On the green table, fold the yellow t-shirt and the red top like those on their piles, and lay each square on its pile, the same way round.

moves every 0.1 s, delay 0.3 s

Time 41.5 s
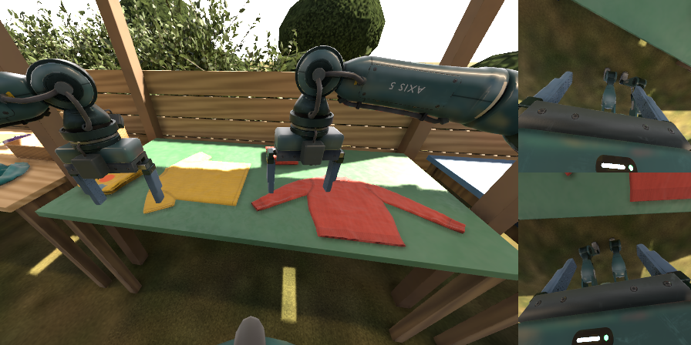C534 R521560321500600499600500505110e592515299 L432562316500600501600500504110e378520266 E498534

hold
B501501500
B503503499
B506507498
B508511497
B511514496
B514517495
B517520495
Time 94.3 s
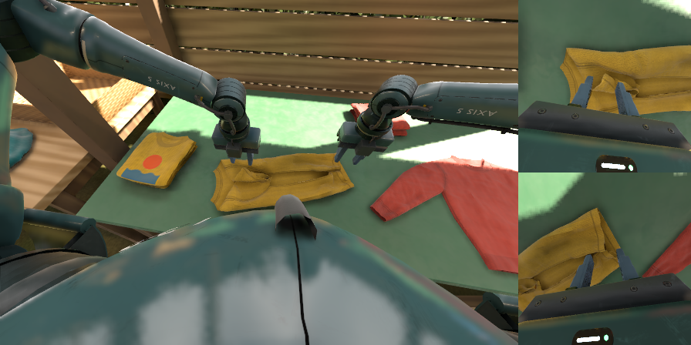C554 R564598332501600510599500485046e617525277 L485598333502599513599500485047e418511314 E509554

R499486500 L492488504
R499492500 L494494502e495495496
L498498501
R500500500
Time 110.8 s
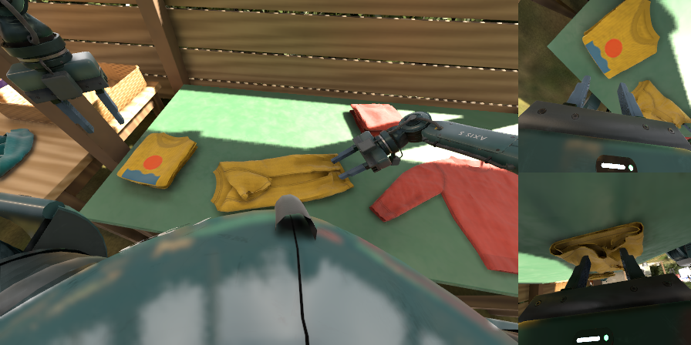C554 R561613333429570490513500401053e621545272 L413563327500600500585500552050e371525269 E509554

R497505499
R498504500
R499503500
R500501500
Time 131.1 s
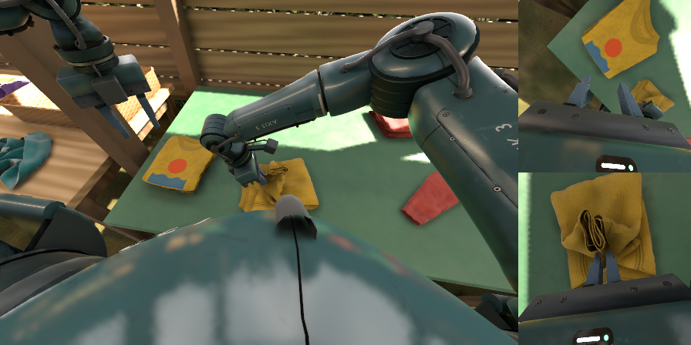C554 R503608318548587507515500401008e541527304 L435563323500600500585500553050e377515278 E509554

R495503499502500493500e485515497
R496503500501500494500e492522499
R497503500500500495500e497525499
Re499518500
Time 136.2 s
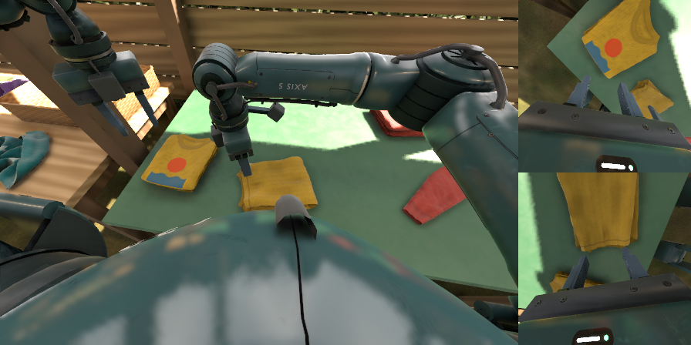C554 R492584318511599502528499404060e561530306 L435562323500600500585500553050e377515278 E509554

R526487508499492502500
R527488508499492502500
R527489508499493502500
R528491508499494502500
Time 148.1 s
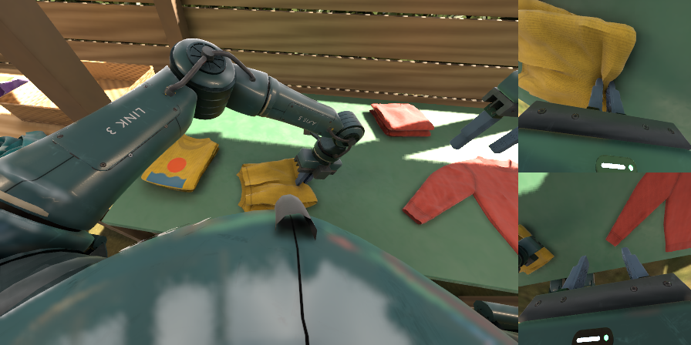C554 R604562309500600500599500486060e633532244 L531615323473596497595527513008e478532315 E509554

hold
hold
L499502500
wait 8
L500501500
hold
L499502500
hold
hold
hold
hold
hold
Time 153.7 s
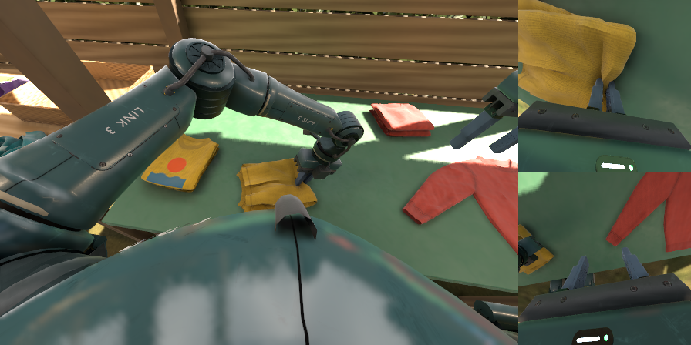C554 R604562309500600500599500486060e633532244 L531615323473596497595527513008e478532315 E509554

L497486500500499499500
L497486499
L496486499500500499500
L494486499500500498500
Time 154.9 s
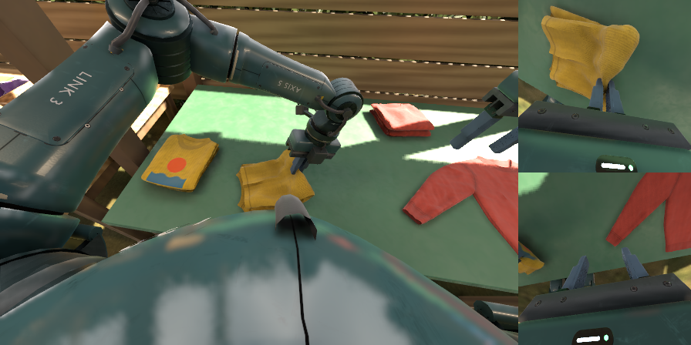C554 R604562309500600500599500486060e633532244 L523596321479598497597521513007e463518318 E509554

L485481499500500498500
L484481500500500498500e478485498
L484480501500499497500
L484479502500498496500
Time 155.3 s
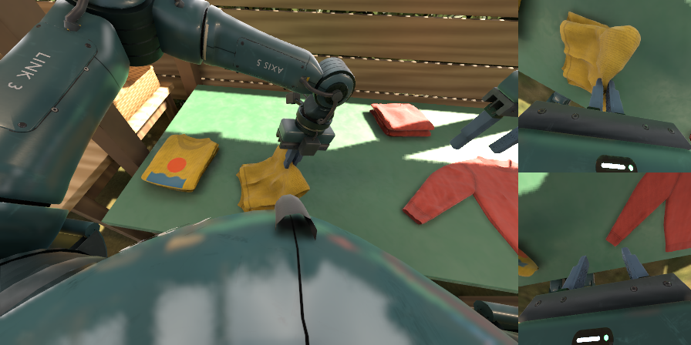C554 R604562309500600500599500486060e633532244 L517588321483598498598517513007e454512318 E509554

L483480503500498496500
L483480503501498496500
L483480503501498496500
L482481503500498496500
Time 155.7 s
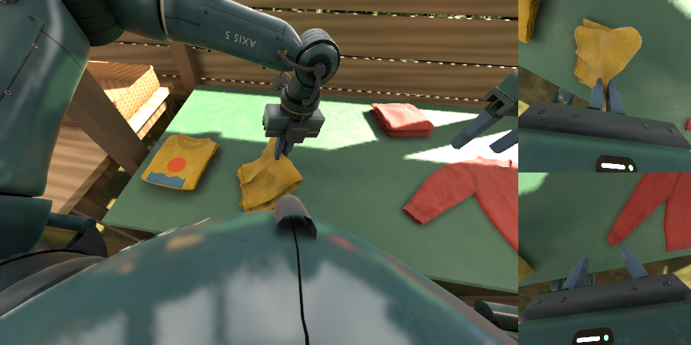C554 R604562309500600500599500486060e633532244 L510579321488599498598512515007e443507317 E509554

L483482504500498496500
L485483503501498496500
L487484503501497497500
L489485503500495498500
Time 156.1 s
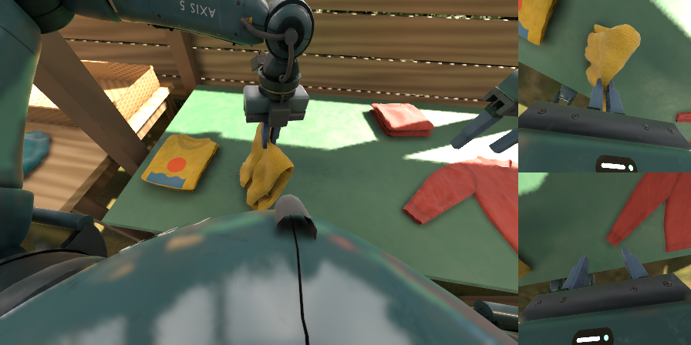C554 R604562309500600500599500486060e633532244 L502570322495600499598505518007e431504314 E509554

L491486503500493499500e489492494
L492487504500492500500e492492494
L493488505500492500500e494494495
L494490506500492500500
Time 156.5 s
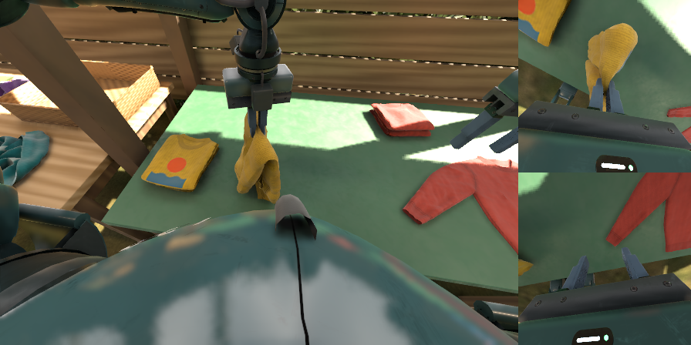C554 R604562309500600500599500486060e633532244 L497563324499600499597501524007e424501312 E509554

L494490506500492500500
L495491506500492500500
L496491506500493500500
L497492506500494500500
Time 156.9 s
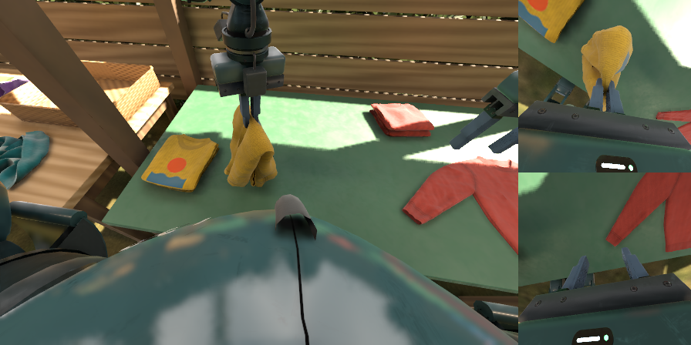C554 R604562309500600500599500486060e633532244 L493558326500600499593500537007e421500310 E509554

L497493506500494500500
L497493505500494501500
L498493505500494501500
L499494505500495500500
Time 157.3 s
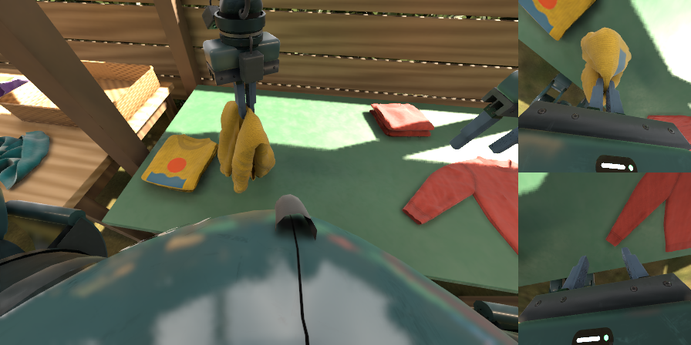C554 R604562309500600500599500486060e633532244 L492555328500600499589500545007e420499309 E509554

L499497503500497500500
hold
hold
hold
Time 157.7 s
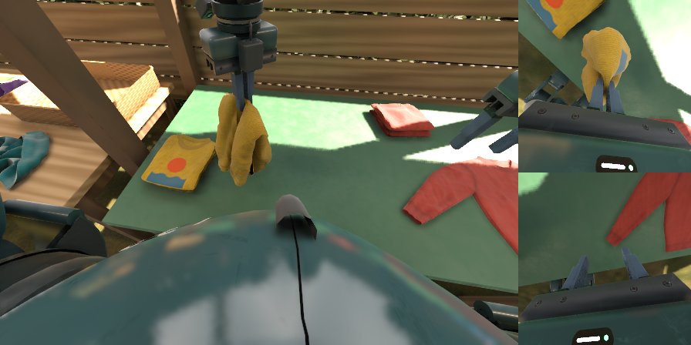C554 R604562309500600500599500486060e633532244 L491552330500600499585501552007e420498308 E509554

hold
hold
hold
hold
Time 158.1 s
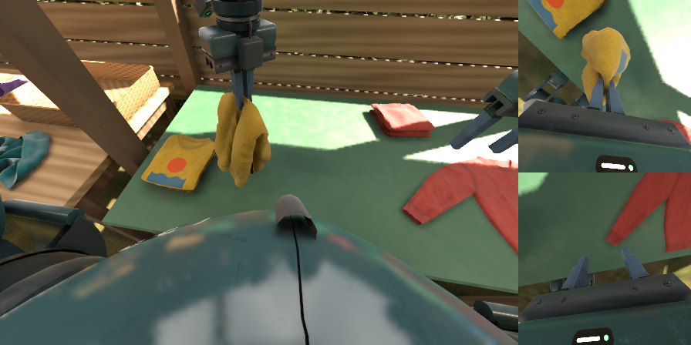C554 R604562309500600500599500486060e633532244 L491552330499600499585501553007e420498308 E509554

hold
hold
hold
hold
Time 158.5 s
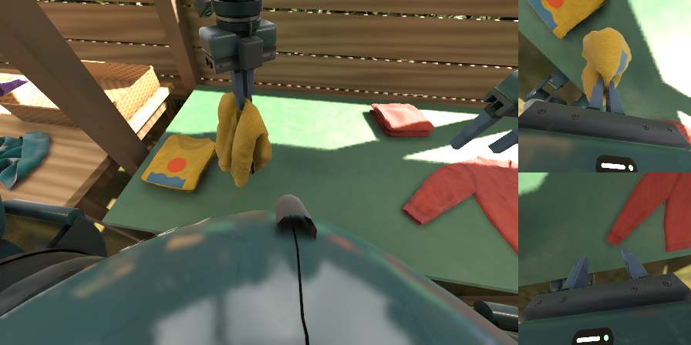C554 R604562309500600500599500486060e633532244 L491552330499600499585501553007e420498308 E509554

hold
hold
hold
hold
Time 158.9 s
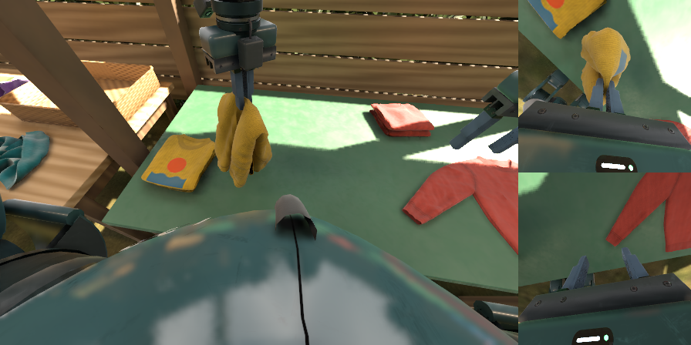C554 R604562309500600500599500486060e633532244 L491552330499600499585501553007e420498308 E509554

hold
hold
hold
hold
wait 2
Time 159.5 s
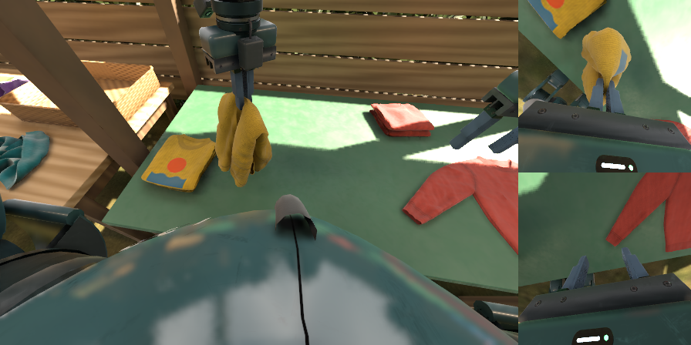C554 R604562309500600500599500486060e633532244 L491552330499600499585501553007e420498308 E509554

R500499500 L500500501
R500497500e500494499 Le499496499
R500493500e500490499 L500501500e499494500
R500490500e500489499 Le499493502
R500488500e500487500 Le498492503
R500485500e500484500 Le498490503
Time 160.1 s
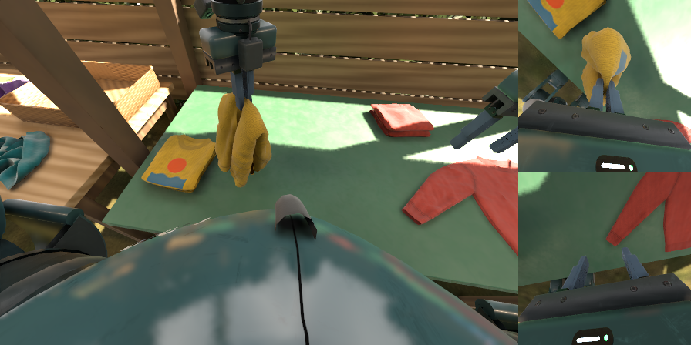C554 R604562309500600500599500486060e633531244 L491554331499600499585501553007e420498308 E509554

R500482500e500482500 Le499489503
R500481500e500481500 Le499488503
R500481500e500481500 Le499488504
R500480500e500480500 Le499488504
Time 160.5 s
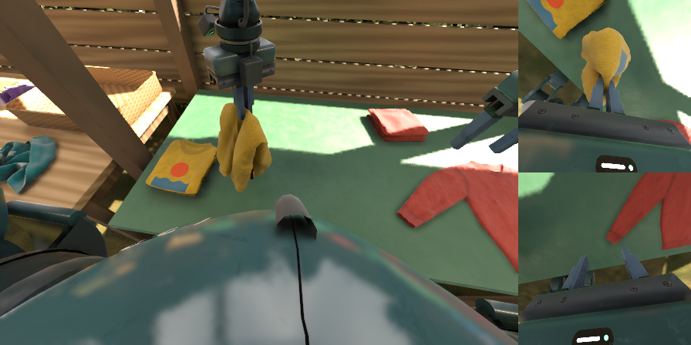C554 R604562309500600500599500486060e633531244 L491560331500600499585501553007e420500310 E509554

R500481500e500480500 Le499488504
R500481500e500481500 Le500488503
R500483500e500483500 L500499499e500489503
R500486500e500485500 Le500491503
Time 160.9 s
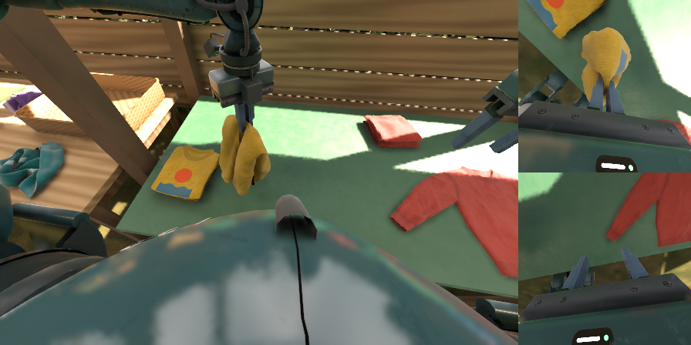C554 R604562309500600500599500486060e633532244 L491569331499600499585501553007e420504312 E509554

R500489500e500488500 Le500492502
R500491500e500492500 Le500494501
R500494500e500495500 L500499500
hold
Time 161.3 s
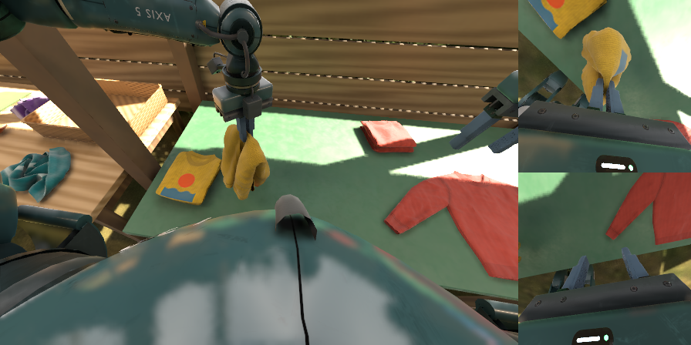C554 R604562309500600500599500486060e633532244 L491576331500600499585501553007e421506313 E509554

hold
hold
hold
hold
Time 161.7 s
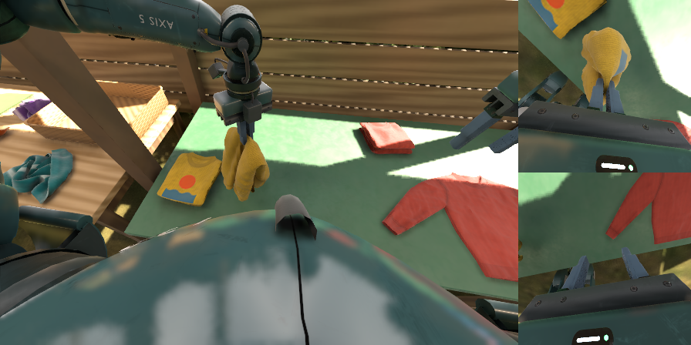C554 R604562309500600500599500486060e633532244 L491577331499600499585501553007e421507313 E509554

L495498503501498499500
L491497505502496498500
L489497506502495498500
L488497506502495498500
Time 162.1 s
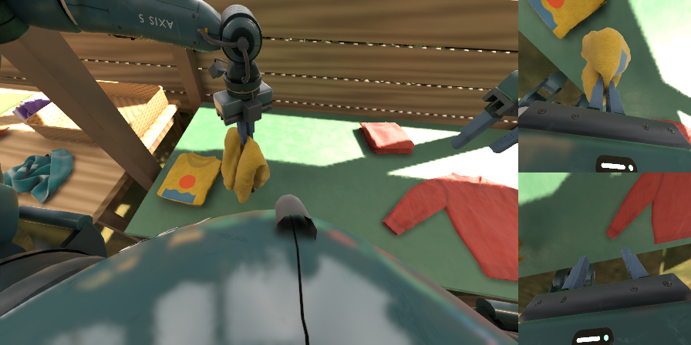C554 R604562309500600500599500486060e633532244 L490577331500600500584500554007e420507313 E509554

L488497507503494498500
L487497507503494498500
L486497507502494497500
L485497508503493497500
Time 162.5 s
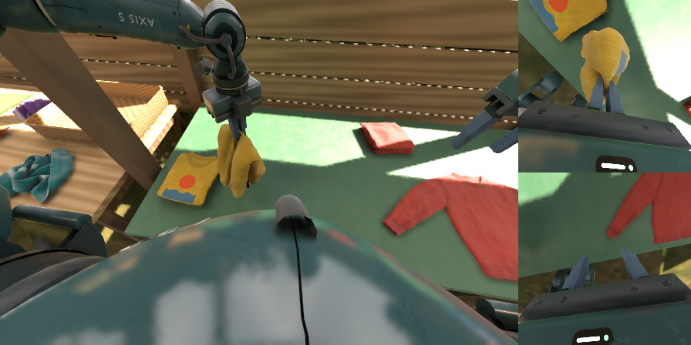C554 R604562309500600500599500486060e633532244 L485576334503600504580495560007e414507310 E509554

L484497508503493497500
L483497508503493497500
L482497510504492497500
L481497510504491497500
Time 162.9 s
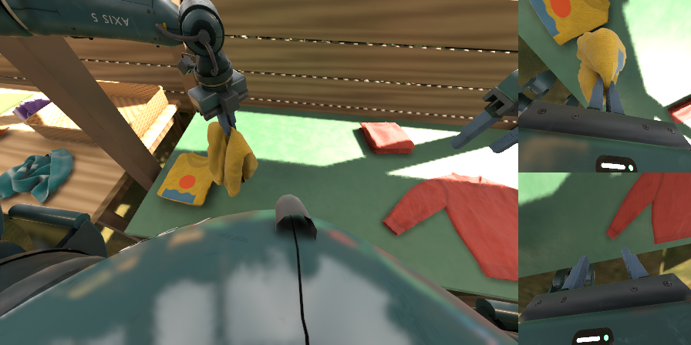C554 R604562309500600500599500486060e633532244 L479574337507599508573489568007e406508307 E509554

L480498510504490497500
L479498510504490496500e481503486
L479499510504491496500e480504485
L479499509504491496500e482506486
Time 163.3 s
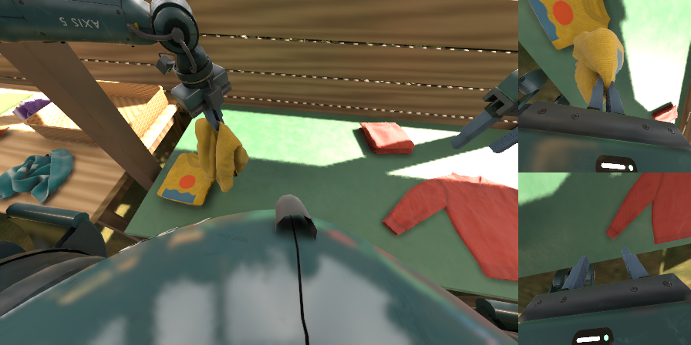C554 R604562309500600500599500486060e633532244 L469573342511598516561480577007e398510302 E509554

L479500509505491497500e483507486
L480500510506491498500e484506486
L481501509505491498500
L481501509505491498500
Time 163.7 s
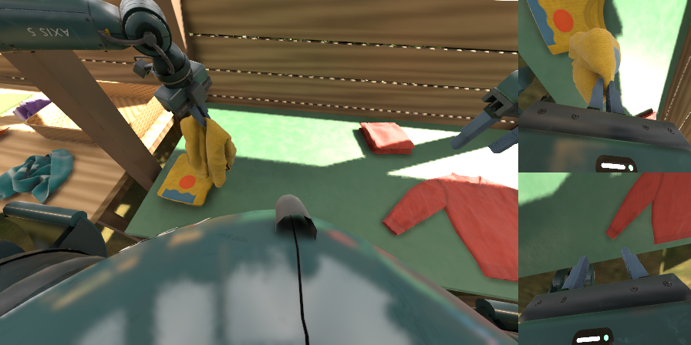C554 R604562309500600500599500486060e633532244 L461573345514596524550473582007e390513295 E509554

R500500500 L481501508505492498500
L483501507505493498500
L484501506505493498500
L485501506505493498500
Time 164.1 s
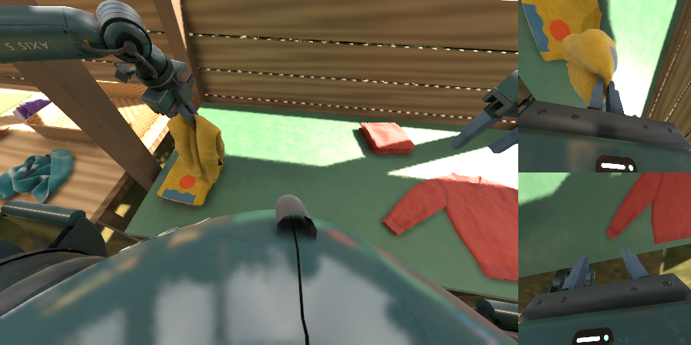C554 R604562309500600500599500486060e633532244 L452574349513594533537465586007e384516290 E509554

L486502506504494499500
L488502505503494499500
L489502505503495499500
L489502504504495499500
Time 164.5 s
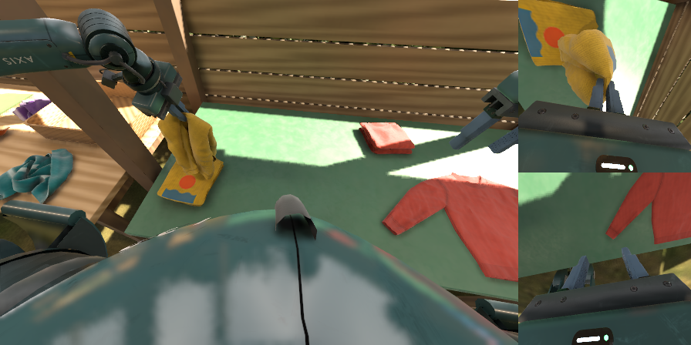C554 R604562309500600500599500486060e633532244 L446574352512591541528458586007e380519285 E509554

L489502504504495499500
L491502503503496499500
L495501502501498499500
hold
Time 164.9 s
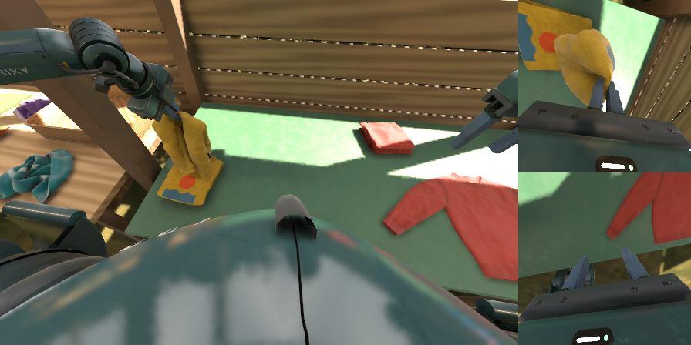C554 R604562309500600500599500486060e633532244 L441575354510588546520453586007e377522282 E509554

hold
L500500500
hold
hold
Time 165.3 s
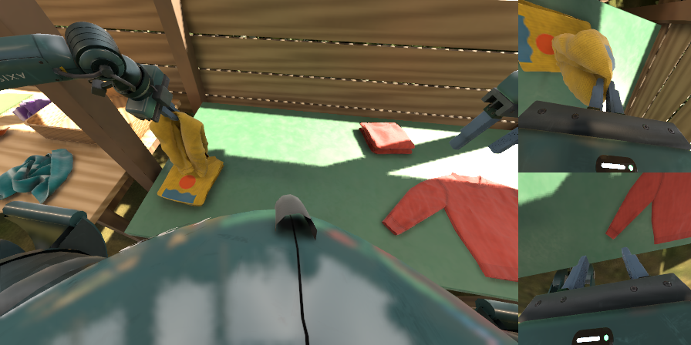C554 R604562309500600500599500486060e633532244 L440576354510588547518452586007e377522281 E509554

hold
hold
hold
hold
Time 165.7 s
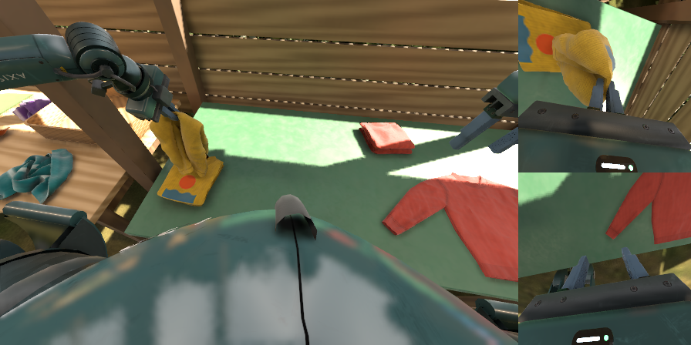C554 R604562309500600500599500486060e633532244 L440576354510588547518452586007e377522281 E509554

hold
hold
hold
hold
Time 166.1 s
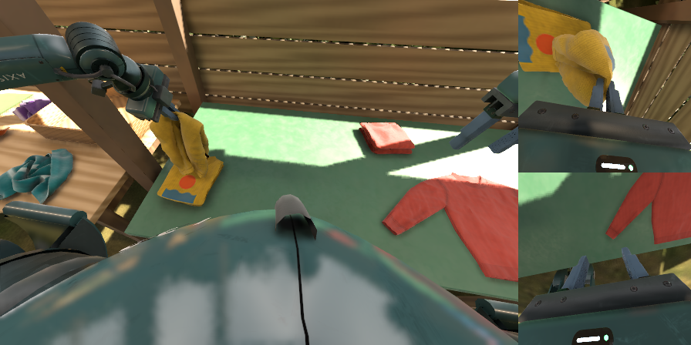C554 R604562309500600500599500486060e633532244 L440576354510588547518452586007e377522281 E509554

hold
hold
hold
hold
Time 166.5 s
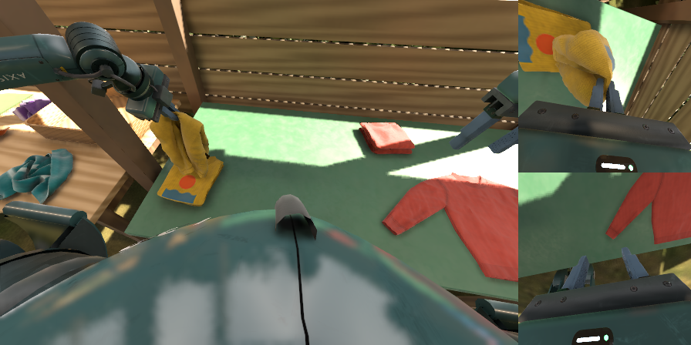C554 R604562309500600500599500486060e633532244 L440576354510588547518452586007e377522281 E509554

hold
hold
L501497504
L501493508
L502492511
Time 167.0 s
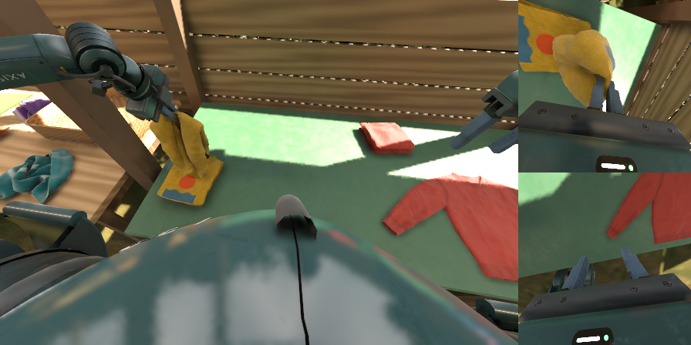C554 R604562309500600500599500486060e633532244 L440576354510588547518452586007e377522281 E509554

L503492512
L503493512e507491508
L502493514
L503493516
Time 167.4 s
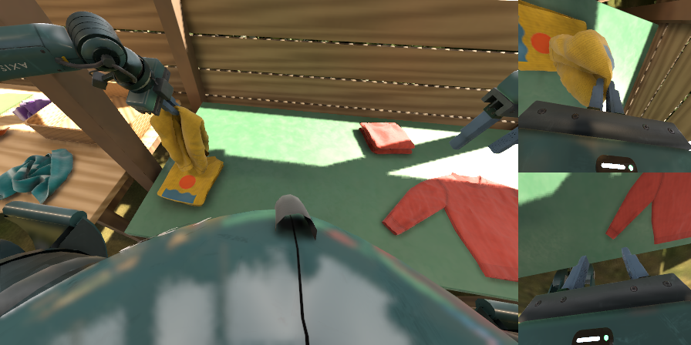C554 R604562309500600500599500486060e633532244 L440573359510588547518452586007e379521284 E509554

L504494518
L504496519
L504499520
L505500523
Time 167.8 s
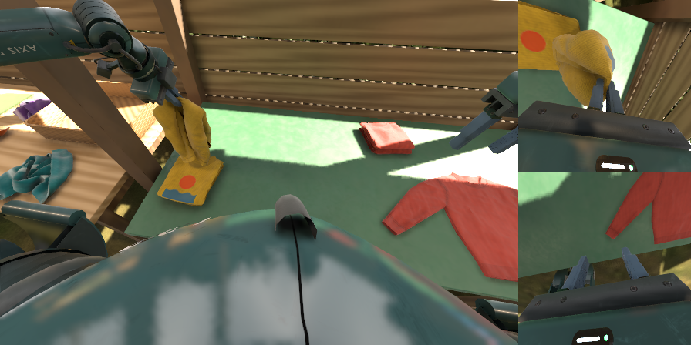C554 R604562309500600500599500486060e633532244 L442570367510588547518452586007e382517288 E509554

L505501525
L505503525501499501500
L505504523e516496515
L505504519500500500500
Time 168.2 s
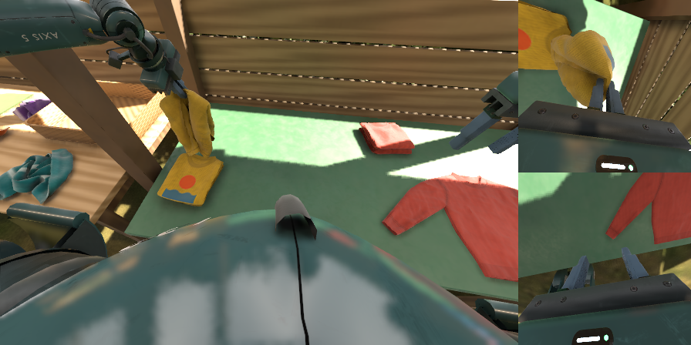C554 R604562309500600500599500486060e633532244 L444570375510588547518452586007e388516295 E509554

L504503515
L502505511
L501507508
L501510506
